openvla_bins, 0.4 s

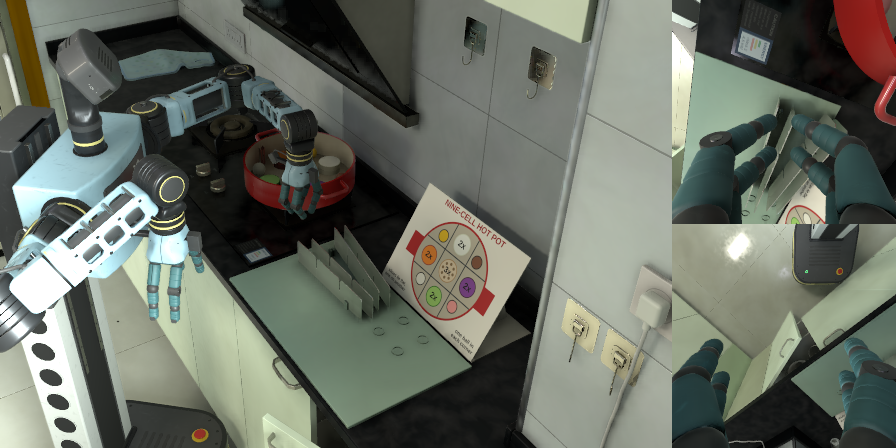R -274 112 1359, 0 82 58, 18 -57 80, 112, tips 19 -66 131, 19 66 131, -19 66 131, -19 -66 131. L -83 -37 1874, 0 81 58, 62 -45 64, 13, tips 19 15 131, 19 -14 131, -19 -15 131, -19 15 131. Base. Camera 1213, 0 -82 -58

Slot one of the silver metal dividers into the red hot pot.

128 128 128 128 128 128 255 128 128 128 128 128 128 128 128 128 128 128 128 141 160 113 129 159 149 31 128 128 128 128 128 128 128 128 128 128 128 128 128 128 128
